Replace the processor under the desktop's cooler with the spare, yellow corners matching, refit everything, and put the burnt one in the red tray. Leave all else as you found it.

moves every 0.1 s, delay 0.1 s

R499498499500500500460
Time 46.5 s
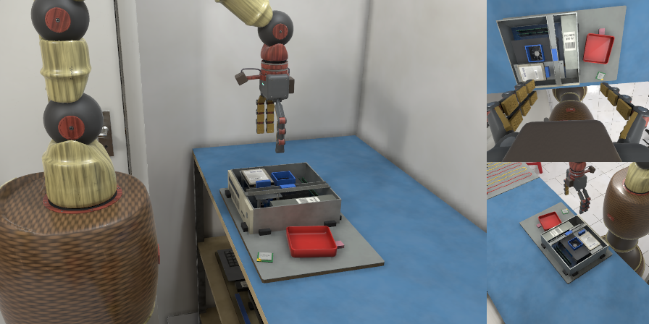C523 R521611548500600500520500402132e435485529

R504499504500500500460
R512499513500499500460
R520506521500498500500
R525517527501497500460
R522530523501497499460
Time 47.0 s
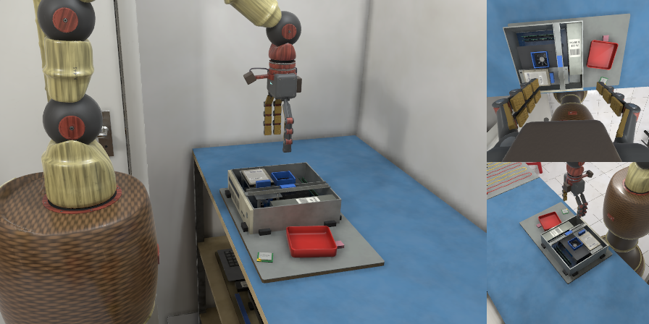C523 R527613555500600500522500403116e440486531

R515539516501498499460
R506538508501499499460
R501532502501500499460
R499519499501500499460
R498507499501500499460
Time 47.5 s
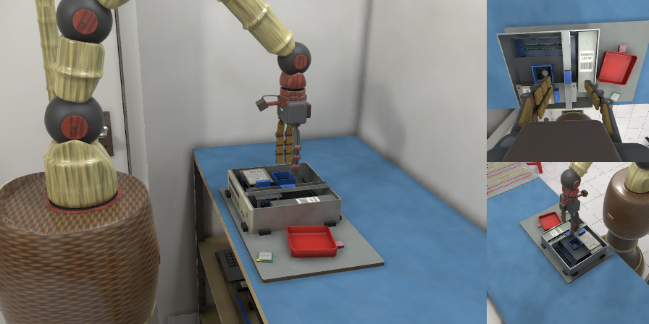C523 R533632562500600500525500403070e455494537

R499500499500500499468
hold
hold
R499500499
R499509499
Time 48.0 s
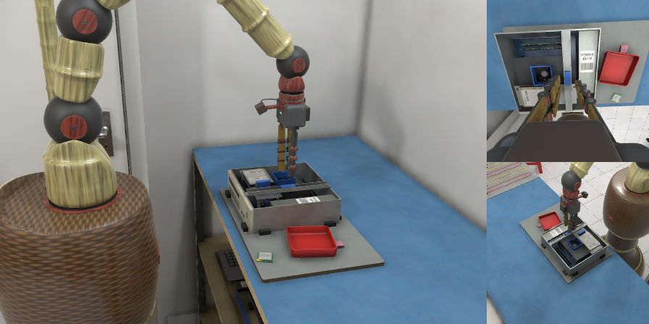C523 R533633562501600500525500403033e456495538

R499519499
R500521499
R500516499
R499512499
R498509499500500500478
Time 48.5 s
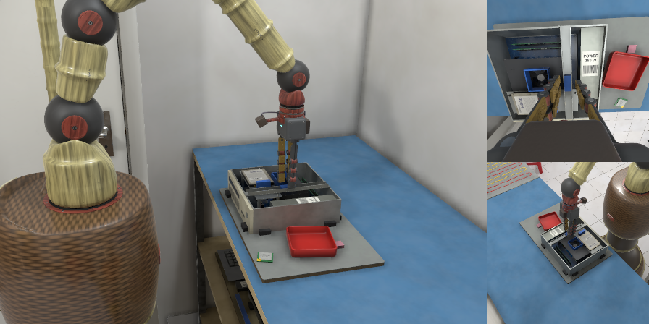C523 R533643562500600500525500403033e461499539

R499506499
R500504499
hold
hold
hold
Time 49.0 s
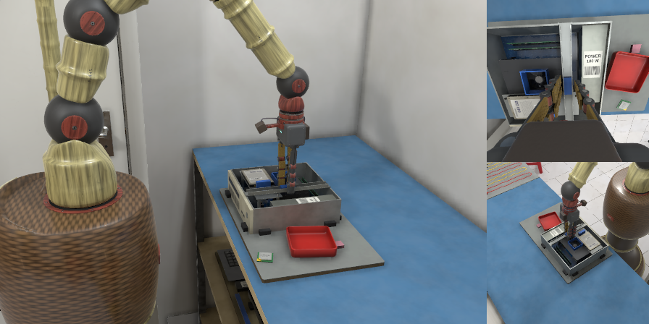C523 R533646562500600500525500403025e463501540

hold
hold
hold
hold
hold
